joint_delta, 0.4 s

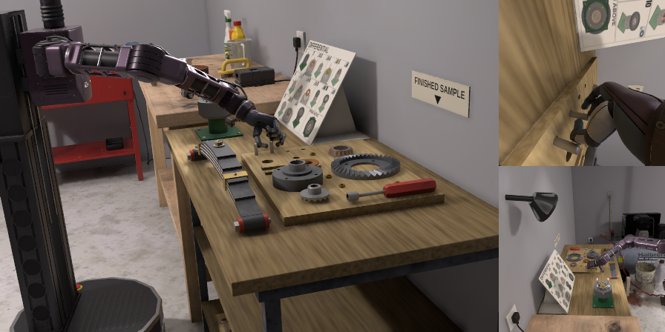R joints 90 32 -122 71 37 -56 49, 662 -280 39, 12 -66 -74, 98 17 0, 11, tips 14 23 90, 15 57 92, 5 36 62, -8 34 55, -17 33 50. Torso joints 640. Base. Camera 528 -1906 514, 4 95 -31, 100 -6 -7

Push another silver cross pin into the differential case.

R483496502487488508509500t500500500i499500500m500500500l500500500
